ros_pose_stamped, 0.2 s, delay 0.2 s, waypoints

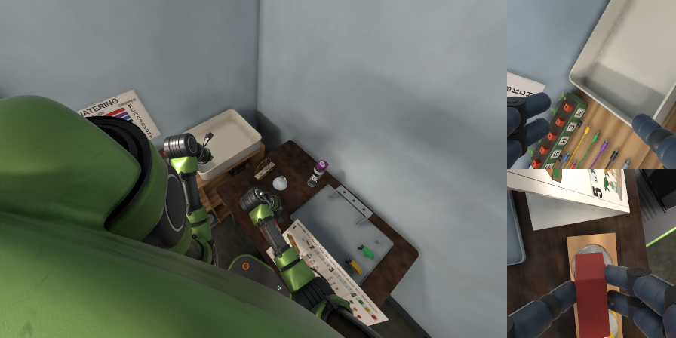R 349 88 192, -9 -18 -98, -89 46 0, 17, tips 0 -17 144, 12 17 146, -12 17 146. L 397 484 412, 46 63 -63, 14 -75 -65, 66, tips 0 42 145, 12 -41 147, -12 -41 146. Base. Camera 91 36 1043, 45 26 -86, 50 -87 0
right_pose: {position: {x: 0.3492, y: 0.0877, z: 0.1917}, orientation: {x: 0.519, y: -0.848, z: 0.054, w: 0.089}}
right_gripper: {position: 0.0167}
right_thumb: {thumb_x: 0.0000, thumb_y: -0.0171, thumb_z: 0.1437}
right_index: {index_x: 0.0115, index_y: 0.0168, index_z: 0.1458}
right_middle: {middle_x: -0.0115, middle_y: 0.0165, middle_z: 0.1456}
left_pose: {position: {x: 0.3974, y: 0.4839, z: 0.4121}, orientation: {x: -0.902, y: 0.017, z: -0.248, w: 0.353}}
left_gripper: {position: 0.0657}
left_thumb: {thumb_x: 0.0000, thumb_y: 0.0420, thumb_z: 0.1454}
left_index: {index_x: 0.0115, index_y: -0.0407, index_z: 0.1465}
left_middle: {middle_x: -0.0115, middle_y: -0.0409, middle_z: 0.1465}
base: {forward: 0.0000, left: 0.0000, turn_left: 0.000}

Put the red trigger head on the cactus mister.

right_pose: {position: {x: 0.3494, y: 0.0882, z: 0.1854}, orientation: {x: 0.518, y: -0.848, z: 0.052, w: 0.094}}
right_gripper: {position: 0.0026}
right_thumb: {thumb_x: 0.0000, thumb_y: -0.0111, thumb_z: 0.1417}
right_index: {index_x: 0.0115, index_y: 0.0119, index_z: 0.1448}
right_middle: {middle_x: -0.0115, middle_y: 0.0115, middle_z: 0.1446}
left_pose: {position: {x: 0.3975, y: 0.4834, z: 0.4121}, orientation: {x: -0.902, y: 0.017, z: -0.248, w: 0.353}}
left_gripper: {position: 0.0665}
left_thumb: {thumb_x: 0.0000, thumb_y: 0.0428, thumb_z: 0.1452}
left_index: {index_x: 0.0115, index_y: -0.0404, index_z: 0.1465}
left_middle: {middle_x: -0.0115, middle_y: -0.0412, middle_z: 0.1465}
base: {forward: -0.0003, left: 0.0001, turn_left: 0.000}
